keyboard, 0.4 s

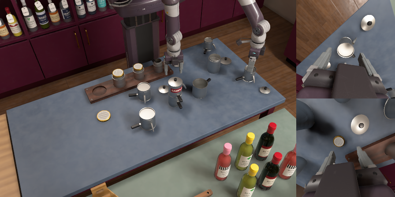R 82 1081 1221, 0 100 0, -99 0 -13, 70. L 499 1049 1217, 0 100 -1, -41 -1 -91, 87. Base. Camera 1972, -4 73 69, 100 5 0

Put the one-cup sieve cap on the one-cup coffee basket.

R> d18 f24 s16 e2
